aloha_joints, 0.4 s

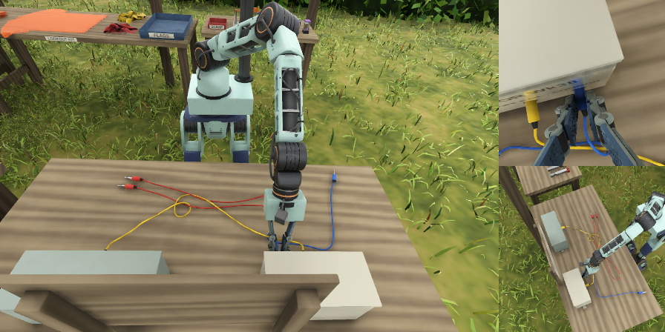R joints -39 57 -33 79 33 30 2, 704 185 67, 41 -3 -91, -6 -100 0, 14. Torso joints 396. Base. Camera 984 45 697, -69 10 -71, 8 99 6
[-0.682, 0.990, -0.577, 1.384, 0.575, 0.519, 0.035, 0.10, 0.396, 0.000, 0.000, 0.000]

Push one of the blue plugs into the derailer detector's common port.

[-0.686, 0.987, -0.578, 1.388, 0.574, 0.522, 0.038, 0.00, 0.396, 0.000, 0.000, 0.000]
